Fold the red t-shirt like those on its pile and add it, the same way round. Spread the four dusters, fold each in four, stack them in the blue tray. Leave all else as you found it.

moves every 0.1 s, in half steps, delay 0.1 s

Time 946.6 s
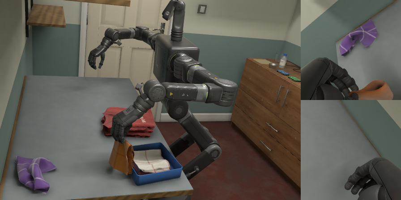C524 R438665722500600500428500430020t515529625i521564625m504564625r487565621l473566609e500621803 L496660510500600500591500541000t516456622i522442625m504445624r488448621l472446609e593614545

L537508520503500495500e532502517
L536508521503500495500
L539512521504500493500
L536510521503500495500
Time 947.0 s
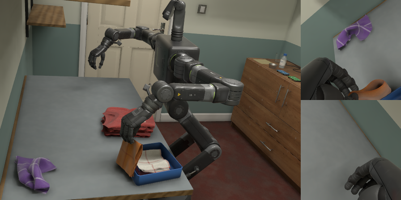C524 R438665722500600500428500430020t515529625i521564625m504564625r487565621l473566609e500621803 L504662515503600502591497541000t516456622i522442625m504445624r488448621l472446609e600614549

L534516520504500493500
L535520519502500492500
L535522519502502492500
L534524518504502493500
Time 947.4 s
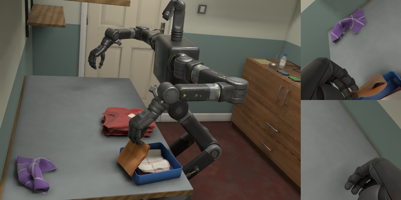C524 R438665722500600500428500430020t515529625i521564625m504564625r487565621l473566609e500621803 L512665518507600504591492541000t516456622i522442625m504445624r488448621l472446609e605612552

L532526517504500493500
L530528516504498493500
L529528517502500492500e520502514
L529526517502500492500
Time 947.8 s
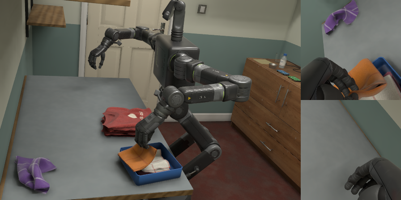C524 R439665722500600500428500430020t515529624i521564625m504564625r487565621l473566609e500621803 L520671522512599506591487540000t516456622i522442625m504445624r488448621l472446609e609612555

L528526516503500495500
L526526515503500495500
L527526514504500493500
L527524514502500492500
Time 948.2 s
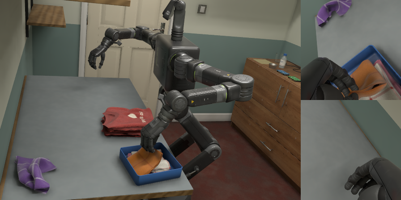C524 R439665722500600500428500430020t515529625i521564625m504564625r487565621l473566609e500620803 L525676525515599508590483540000t516456622i522442625m504445624r488448621l472446609e611611557

L527522514502500492500
L524520514503500495500
L522520513503500495500
L521518512503500495500
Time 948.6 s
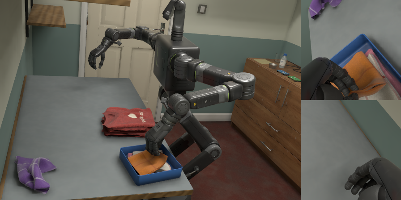C524 R438665722500600500428500430020t515529625i521564625m504564625r487565621l473566609e500620803 L532681528520597510589478539000t516456622i522442625m504445624r488448621l472446609e614610560

L519516511
L519514511500500496500
L515514509
L509508505501500498500
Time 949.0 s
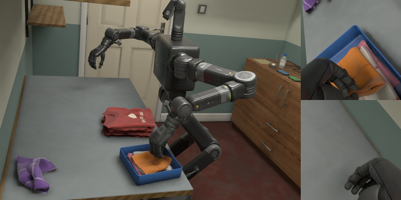C524 R438665722500600500428500430020t515529624i521564625m504564625r487565621l473566609e500620803 L536685530523597511588475539000t516456622i522442625m504445624r488448621l472446609e615609562

hold
hold
hold
hold
hold
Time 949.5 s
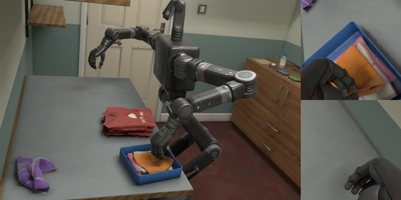C524 R438665722500600500428500430020t515529625i521564625m504564625r487565621l473566609e500620803 L537686530523597511588474539000t516456622i522442625m504445624r488448621l472446609e616608562

hold
L500498500498500499500
Lt501490496i499510497m500502500r500498500l500498500
L503500502t500503500i499501499m500496501r500492500l500494500
L505500503t499509502i499498500m500495501l499492500
L505498503t499516502i499492500m500489501r500488500l500492500e509506508
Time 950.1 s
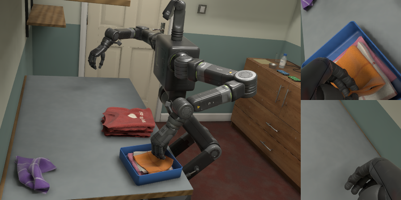C524 R438665722500600500428500430020t515529625i521564625m504564625r487565621l473566609e500620803 L538686531524597511588474539000t516458622i521442625m504443624r488444621l472443609e616608562

L504496505t499511503i500495501m500496501r500496500
L504496505t500509501i500493500m500494500r500493500l501492500
L505494503m500497500
L507494504499500502500
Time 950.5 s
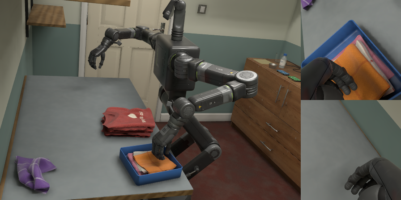C524 R438665722500600500428500430020t515529625i521564625m504564625r487565621l473566609e500620803 L539685531524597510588474539021t515472625i521435625m504436625r488435621l473434609e618609564

L512492507498500503500
L514492508498500503500
L512488507498500503500
L509482505498500503500
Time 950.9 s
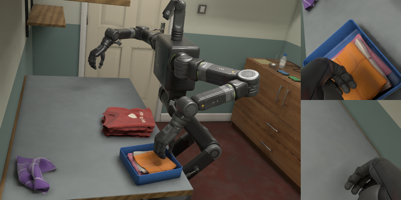C524 R439665722500600500428500430020t515529624i521564625m504564625r487565621l473566609e500620803 L542684533522597509589477539025t515473624i521433625m504434625r488433621l473431609e621608568

L507474504497500505500
L502464504499500506500
L499454502498500508500
L494442499497500510500e515504523
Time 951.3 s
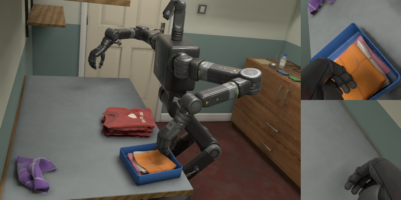C524 R438665722500600500428500430020t515529625i521564625m504564625r487565621l473566609e500620803 L543678533518598508590481540025t515473624i521433625m504434625r488433621l473431609e624607572

L490436494495500509500e512504519
L483432493495500509500e507504511
L482436492496500511500
L485458494
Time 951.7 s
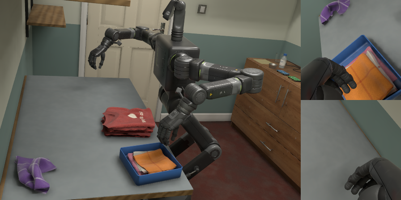C524 R438665722500600500428500430020t515529624i521564625m504564625r487565621l473566609e500621803 L541665532511599504591489540025t515473624i521433625m504434625r488433621l473431609e626608575

hold
L497496501500500500500
hold
hold
L476500493499500502500
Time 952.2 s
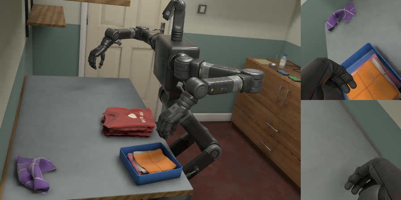C524 R438665722500600500428500430020t515529625i521564625m504564625r487565621l473566609e500621803 L540662532508600503591491540025t515473624i521433625m504434625r488433621l473431609e626608575

L455500485498500503500
L440500480498500503500
L435500480497500505500
L430500482497500505500
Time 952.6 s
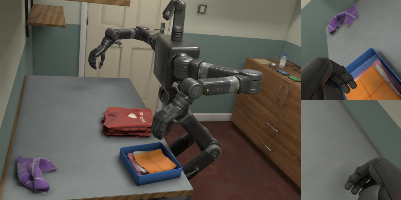C524 R438665722500600500428500430020t515529625i521564625m504564625r487565621l473566609e500621803 L531662529506600502591494541025t515473624i521433625m504434625r488433621l473431609e620608567

L425500481499500506500m500499500l500499500e458510449
L419500480498500508500e450516447
L415500478496500507500t500501500i500499500r500499500
L413500479496500507500
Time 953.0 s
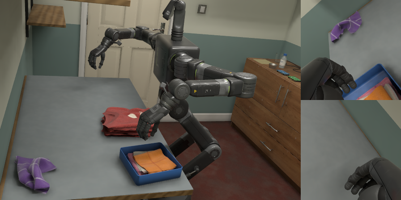C524 R438665722500600500428500430020t515529625i521564625m504564625r487565621l473566609e500621803 L515662525501600501591498540025t515473624i521433625m504433625r488433621l473430609e609610556

L408500478496500507500m500499500
L407502480495500509500
L406504479495500509500t500501500l500499500
L405506481495500509500
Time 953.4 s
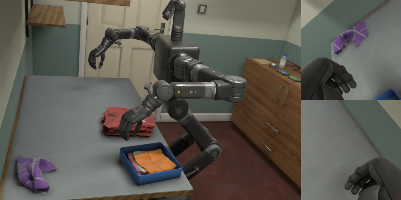C524 R438665722500600500428500430020t515529625i521564625m504564625r487565621l473566609e500620803 L497663520496600498591504540027t515474624i521432625m504432625r487432621l473430609e595612547

L402512484496500507500i500499500r500499500
L403520487496498507500
L403526487497498510500t500501500m500499500l500499500
L408530487497500510500
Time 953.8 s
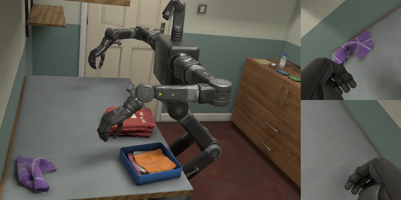C524 R438665722500600500428500430020t515529625i521564625m504564625r487565621l473566609e500620803 L477666517491600496591509541028t515475624i521431625m504432625r487431621l473429609e579615540

L412534488495500509500
L418536486495500509500
L420536485496500507500t500501500i500499500r500499500
L429536483496500507500
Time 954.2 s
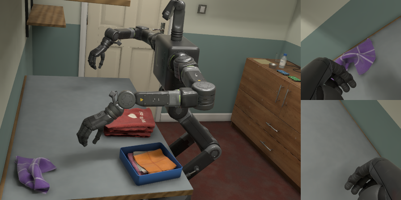C524 R438665722500600500428500430020t515529625i521564625m504564625r487565621l473566609e500620803 L459673514486599494590516540029t515475624i521431625m504431625r487431621l473428609e563620537

L433538484m500499500l500499500e436516499
L443542483497500505500
L449538484i500499500r500499500
L458538484496500502500
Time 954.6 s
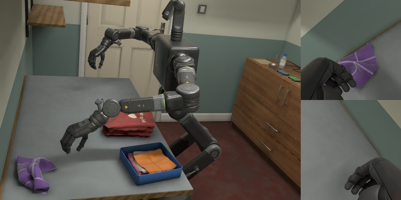C524 R438665722500600500428500430020t515529625i521564625m504564625r487565621l473566609e500621803 L446681511482598493590519540031t515476624i521430625m504430625r487430621l473428609e551624538

L463534488496500502500
L479520492
L492506498
hold
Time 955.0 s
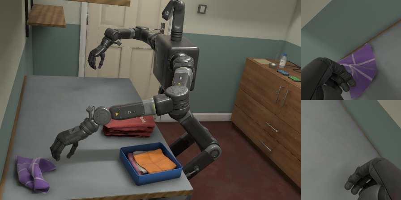C524 R438665722500600500428500430020t515529625i521564625m504564625r487565621l473566609e500621803 L439687509481598492590521539032t515476624i521429625m504430625r487429621l473428609e545626539

hold
hold
hold
L503498499
hold
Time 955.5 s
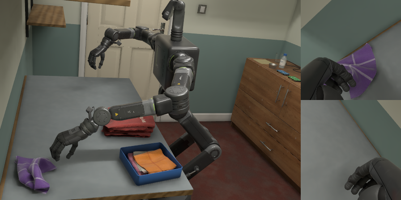C524 R438665722500600500428500430020t515529625i521564625m504564625r487565621l473566609e500621803 L439687509481598491590521539032t515476624i521429625m504430625r487429621l473428609e545626539

hold
hold
L493498496501500498500i500501500m500501500r500501500l500501500
L483498490503500495500t500499500i500502500r500502500
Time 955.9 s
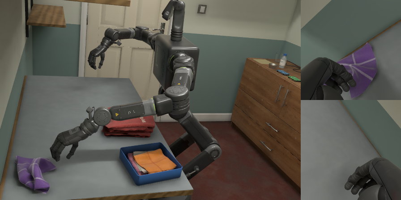C524 R438665722500600500428500430020t515529625i521564625m504564625r487565621l473566609e500621803 L439687508481598491590520539031t515476624i521430625m504430625r487429621l473428609e544626539

L476500486504500493500t501495500
L474502485504500493500t500498500m500501500r500502500l500501500
L475506483502502492500t501497500i500501500m500501500l500501500
L477506484503502490500t500501500i500501500m500502500r500501500l500502500
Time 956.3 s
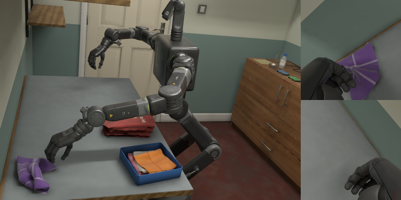C524 R438665722500600500428500430020t515529625i521564625m504564625r487565621l473566609e500621803 L434688505487599494591514539027t515473624i521432625m504431625r487431621l473429609e536628541

L479510485503502490500t500496499i500502500m500501500
L479514485505502491500t499500500m500502500r500501500
L484520488504502493500t500496500m500501500l500501500
L488522493501502494500t500501500i500501500m500502500r500502500l500501500
